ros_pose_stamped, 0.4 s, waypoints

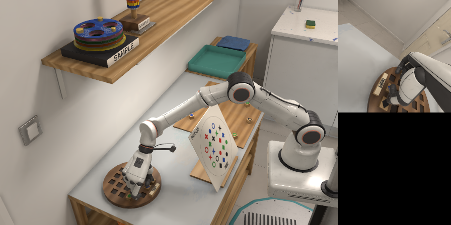R 716 239 791, 1 -3 -100, 27 96 -3, 25, tips 23 34 154, 23 100 157, 9 62 105, -14 57 93, -30 55 84. Base. Camera 368 1173 1971, 18 -78 -60, -98 -22 -2
pose: {position: {x: 0.7165, y: 0.2393, z: 0.7914}, orientation: {x: 0.135, y: 0.991, z: -0.016, w: 0.005}}
gripper: {position: 0.0254}
thumb: {thumb_x: 0.0229, thumb_y: 0.0341, thumb_z: 0.1539}
index: {index_x: 0.0233, index_y: 0.0998, index_z: 0.1568}
middle: {middle_x: 0.0089, middle_y: 0.0618, middle_z: 0.1053}
ring: {ring_x: -0.0137, ring_y: 0.0572, ring_z: 0.0935}
little: {little_x: -0.0304, little_y: 0.0553, little_z: 0.0844}
base: {forward: 0.0000, left: 0.0000, turn_left: 0.000}

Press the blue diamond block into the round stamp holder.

pose: {position: {x: 0.7447, y: 0.2046, z: 0.8214}, orientation: {x: 0.136, y: 0.991, z: -0.001, w: 0.000}}
gripper: {position: 0.0284}
thumb: {thumb_x: 0.0236, thumb_y: 0.0319, thumb_z: 0.1572}
index: {index_x: 0.0234, index_y: 0.0999, index_z: 0.1567}
middle: {middle_x: 0.0089, middle_y: 0.0615, middle_z: 0.1051}
ring: {ring_x: -0.0137, ring_y: 0.0574, ring_z: 0.0935}
little: {little_x: -0.0302, little_y: 0.0553, little_z: 0.0844}
base: {forward: -0.0001, left: 0.0005, turn_left: 0.000}
